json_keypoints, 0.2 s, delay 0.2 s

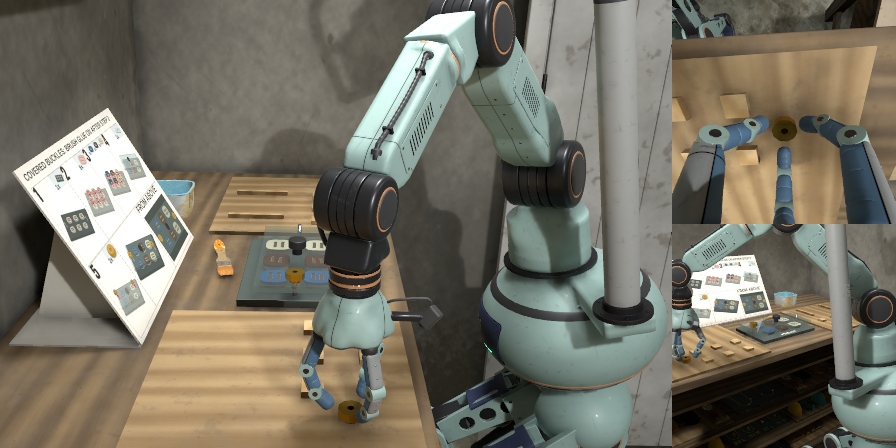R 316 457 39, -1 0 -100, 55 84 0, 41, tips 0 -28 147, 24 14 147, -24 14 147. Base. Camera 361 1170 539, -3 -93 -36, -100 2 3
{"arm": {"points": [317.2, 456.7, 159.4, 298.9, 431.8, 39.5, 332.2, 482.5, 39.2], "thumb": [0.0, -28.4, 147.1], "index": [24.2, 14.4, 146.5], "middle": [-24.4, 14.4, 146.9]}, "base": [0.0, 0.0, 0.000]}

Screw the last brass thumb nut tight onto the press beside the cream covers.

{"arm": {"points": [318.3, 457.6, 148.1, 299.8, 432.6, 28.3, 333.2, 483.3, 27.9], "thumb": [0.0, -28.9, 147.1], "index": [23.9, 14.3, 146.4], "middle": [-24.5, 14.6, 146.8]}}
